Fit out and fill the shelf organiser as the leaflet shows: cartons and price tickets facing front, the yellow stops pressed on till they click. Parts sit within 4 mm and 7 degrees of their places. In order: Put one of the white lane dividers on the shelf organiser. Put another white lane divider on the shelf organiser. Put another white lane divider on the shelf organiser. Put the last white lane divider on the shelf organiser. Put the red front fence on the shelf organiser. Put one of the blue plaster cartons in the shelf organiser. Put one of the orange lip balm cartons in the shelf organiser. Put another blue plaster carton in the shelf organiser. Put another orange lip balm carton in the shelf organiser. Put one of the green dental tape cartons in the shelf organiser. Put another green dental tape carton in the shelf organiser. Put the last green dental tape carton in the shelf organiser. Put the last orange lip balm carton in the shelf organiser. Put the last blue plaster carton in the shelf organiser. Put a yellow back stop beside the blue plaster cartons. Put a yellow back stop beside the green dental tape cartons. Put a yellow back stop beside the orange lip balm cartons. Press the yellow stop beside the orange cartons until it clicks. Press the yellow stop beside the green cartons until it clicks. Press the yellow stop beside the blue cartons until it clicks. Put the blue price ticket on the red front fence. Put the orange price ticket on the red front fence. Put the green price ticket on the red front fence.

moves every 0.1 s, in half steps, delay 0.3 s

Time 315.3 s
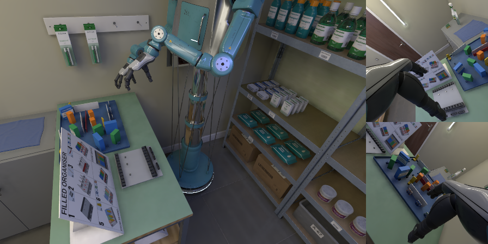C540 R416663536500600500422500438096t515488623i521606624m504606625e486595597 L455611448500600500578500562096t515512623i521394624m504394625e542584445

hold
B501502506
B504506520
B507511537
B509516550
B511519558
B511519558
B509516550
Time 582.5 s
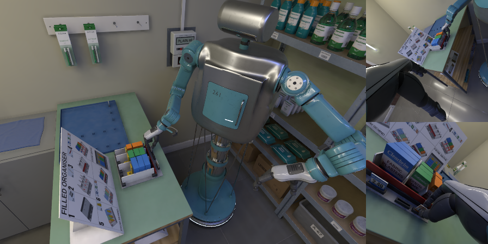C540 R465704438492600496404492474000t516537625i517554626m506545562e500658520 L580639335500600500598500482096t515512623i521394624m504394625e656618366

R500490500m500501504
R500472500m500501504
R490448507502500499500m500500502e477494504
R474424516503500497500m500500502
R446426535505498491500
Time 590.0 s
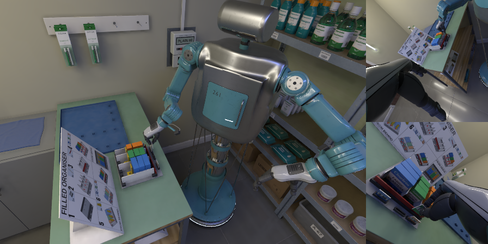C540 R469689429492598515405497469000t515540624i517552626m506544563e491660502 L580639335500600500598500482096t515512623i521394624m504394625e656618366

hold
hold
hold
R500506500503500501500
R499510498504502505500
R499512498506502508500
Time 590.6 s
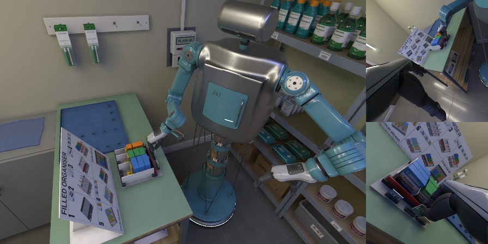C540 R471694427491598515405496468000t516540624i517552626m506545562e494662499 L580639335500600500598500482096t515512623i521394624m504394625e656618366

R499512498506500508500
R499510498506500508500
R499510498506500508500
R499512498505500506500
R499512498505500506500
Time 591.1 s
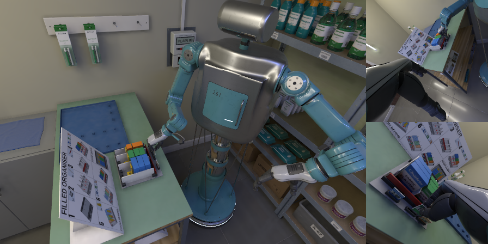C540 R471697426487597519405493468000t516540624i517552626m506545562e495662498 L580639335500600500598500482096t515512623i521394624m504394625e656618366

R499512498505500506500
R501512497503500507500
R502512495502500504500
R502510495
R499510498497500497500
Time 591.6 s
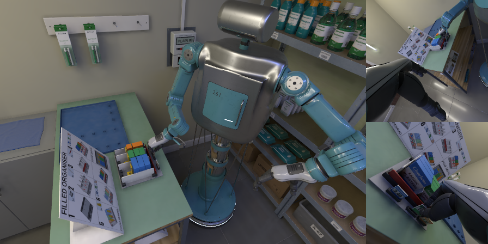C540 R471700426480595524406489468000t516540624i517552626m506545562e496662495 L580639335500600500598500482096t515512623i521394624m504394625e656618366

R499510503489500496500
R498510505484500494500
R499510507484500494500
R497508508487500495500
hold
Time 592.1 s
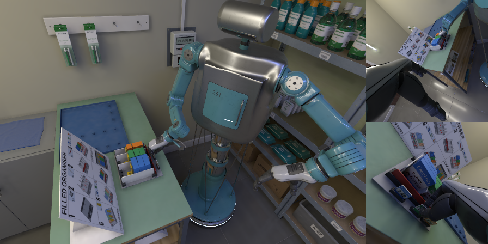C540 R471703425480595522406488468000t516540624i517552626m506545562e496662496 L580639335500600500598500482096t515512623i521394624m504394625e656618366

hold
R500500500499500498500t503509497
Rt501505499i500495499
R500500500t499500500i500501500
Rt500499500
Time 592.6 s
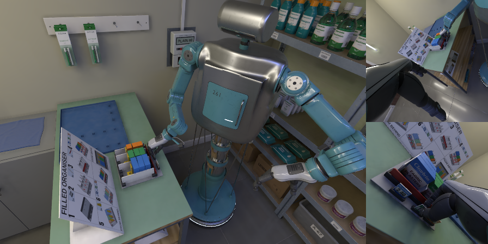C540 R470704426483598513405488470000t516540624i517552626m506545562e496662501 L580639335500600500598500482096t515512623i521394624m504394625e656618366

Rt500498500i500502500
Rt500498500i500502500
Rt501497500i500503500
Ri500503500
Rt500498500i499504500m500499505
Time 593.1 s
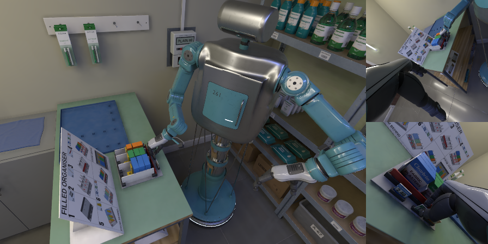C540 R470704426484598513405489470000t515538624i517554626m506545562e496662501 L580639335500600500598500482096t515512623i521394624m504394625e656618366

Rm500499504
Rm500499508
R500492500m500500505
R500482500m500500503
R500474500m500500502
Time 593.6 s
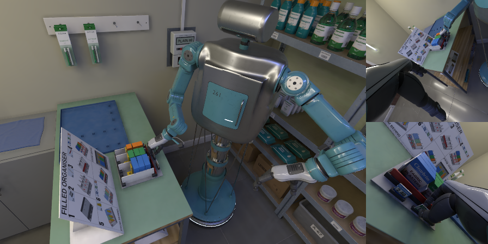C540 R470704426484598513405489470001t516535624i516558626m506544566e496662501 L580639335500600500598500482096t515512623i521394624m504394625e656618366

R500472500m500500502e489496496
R500478500
Rm500500502
Rm500500502
hold
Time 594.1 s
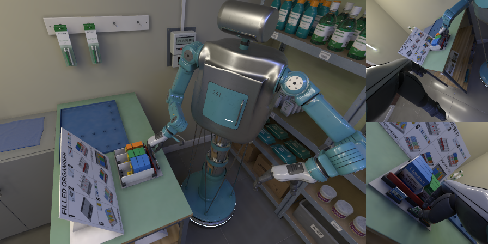C540 R471699426484598513405489470001t516535624i516559626m506544571e495662501 L580639335500600500598500482096t515512623i521394624m504394625e656618366

hold
R500484500t500494500i499505500
R500462500t500488500i499511500
R477446504503494492500t500484500i499516500
R446438511506484480500t500482500i500518500
R425440523509470472500t500481500i500519500
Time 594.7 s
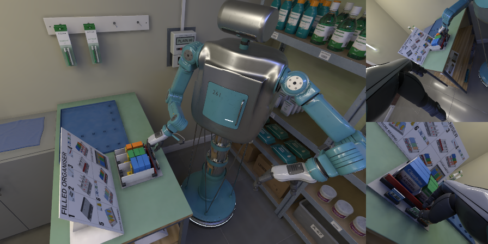C540 R471697426484598513405489470002t515534624i516560626m506544574e495661501 L580639335500600500598500482096t515512623i521394624m504394625e656618366

R418452533511456471500t500481500i500518500
R421460540509444476500t500481500i500518500
R431462546505434482500t500482499i500514499
R443464554501426487500t500485498i500514497
R454468558495420489500i500509498
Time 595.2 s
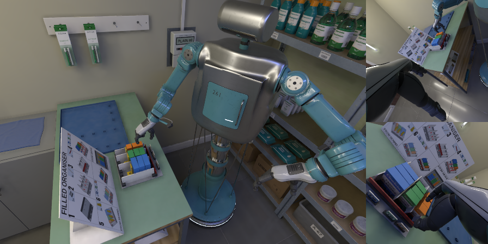C540 R457683431498598517414507450041t515509625i515586626m506544574e481655505 L580639335500600500598500482096t515512623i521394624m504394625e656618366

R465470558492422493500t500495499
R474474554490428493500
R481480546490434493500e499450551
R485484544489440494500e506472532
R487488543488442492500e505482520
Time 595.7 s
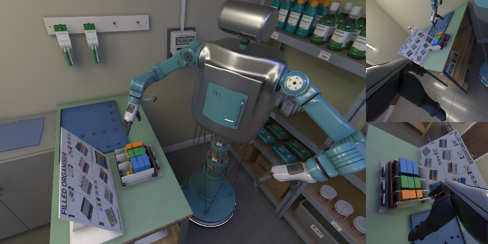C540 R442673446497599516466514407071t515488623i515606624m506544574e467633530 L580639335500600500598500482096t515512623i521394624m504394625e656618366

R488490543490442492500e500488509
R490496537492450493500
R494504527493462494500
R498506514496478495500
R501504506
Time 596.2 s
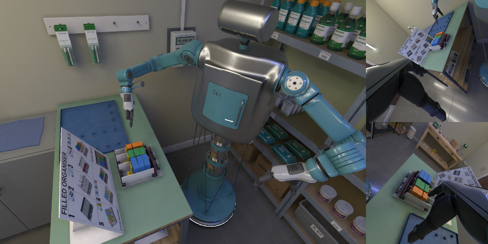C540 R438669457497600504522504403072t515488623i515606624m506544574e468625538 L580639335500600500598500482096t515512623i521394624m504394625e656618366

R501502502
hold
hold
hold
R500500500500498500500
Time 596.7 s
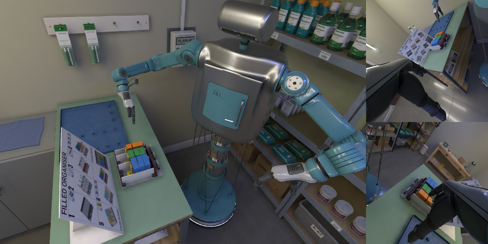C540 R437669461500600500540500408072t515488623i515606624m506544574e467625538 L580639335500600500598500482096t515512623i521394624m504394625e656618366

hold
hold
hold
hold
hold
hold
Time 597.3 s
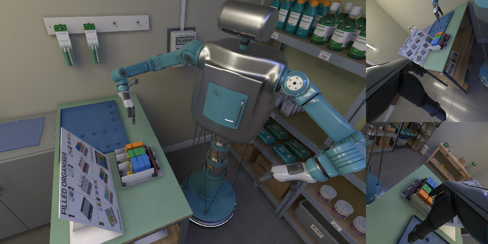C540 R437669461500600500541500409072t515488623i515606624m506544574e467624538 L580639335500600500598500482096t515512623i521394624m504394625e656618366

hold
hold
hold
hold
hold
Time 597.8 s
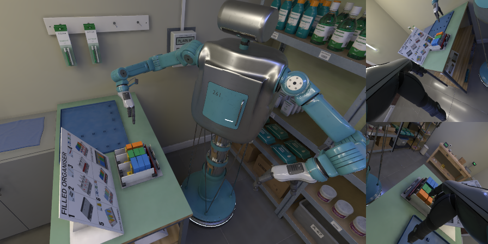C540 R437669461500600500540500409072t515488623i515606624m506544574e467624538 L580639335500600500598500482096t515512623i521394624m504394625e656618366

done
